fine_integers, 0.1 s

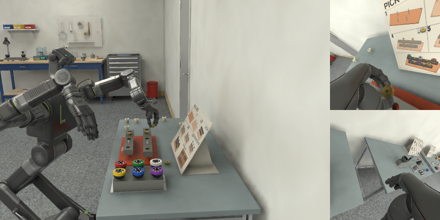R 474 -432 320, 0 0 -100, 88 -47 -1, 96, tips 15 -12 123, 21 106 124, 4 106 125, -13 107 122, -28 104 102. L 533 183 164, 0 1 -100, -35 -94 0, 22, tips 16 -27 124, 24 -65 126, 6 -64 126, -10 -43 56, -22 -41 51. Base. Camera 1073 -1406 706, -27 93 -26, 96 28 -1
47374,-43206,32004,-26900,-16114,16,9600,1495,-1204,12306,2111,10565,12424,395,10633,12532,-1254,10668,12163,-2815,10436,10223,53300,18337,16424,-30871,5556,29,2173,1574,-2747,12397,2389,-6477,12582,642,-6363,12552,-985,-4330,5566,-2183,-4148,5089,0,0,0

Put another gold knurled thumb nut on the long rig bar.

47395,-43159,32065,-26911,-16128,16,9600,1492,-1200,12307,2112,10562,12425,393,10631,12533,-1256,10665,12164,-2816,10434,10224,53178,16199,15177,-31233,2842,39,690,1711,-4520,11844,2249,-5523,12300,623,-5733,12303,-1004,-4266,5586,-2108,-4071,5156,-1,-3,0
